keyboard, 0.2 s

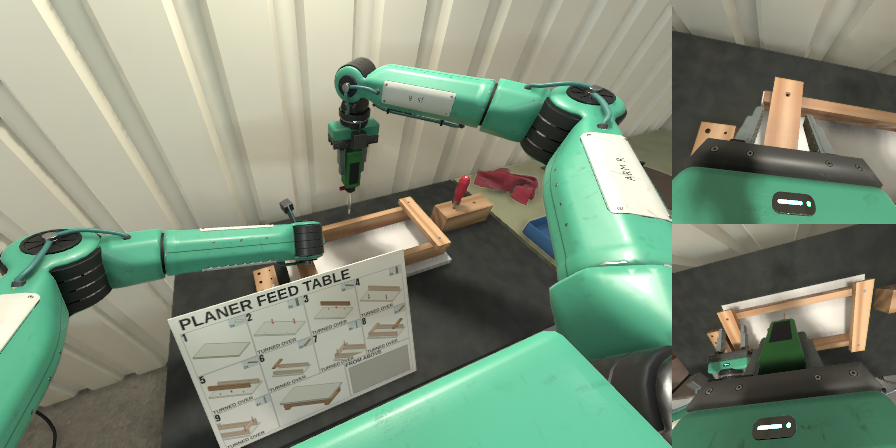R 40 380 588, -1 100 1, 95 1 32, 42. L -111 568 501, -23 73 64, 94 0 34, 60. Base. Head -20 45. Camera 663, 0 71 71, 100 0 0

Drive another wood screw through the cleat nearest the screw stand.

R> a4 r1 s4 e1 x10 L> d1 r6
